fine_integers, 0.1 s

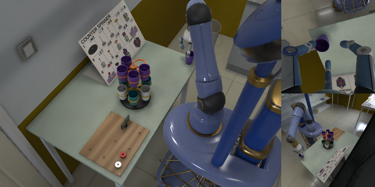R 309 -384 114, 0 1 -100, 69 73 1, 71, tips 0 -43 146, 37 22 146, -38 22 146. Base. Camera -34 688 1156, 32 -52 -79, -86 -50 -2
30880,-38447,11429,-11621,-29143,-130,7060,0,-4316,14626,3737,2178,14643,-3770,2169,14628,0,0,0

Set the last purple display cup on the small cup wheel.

30552,-40261,10387,-11677,-29217,-24,7071,0,-4284,14622,3799,2125,14641,-3733,2162,14631,-1,-8,0
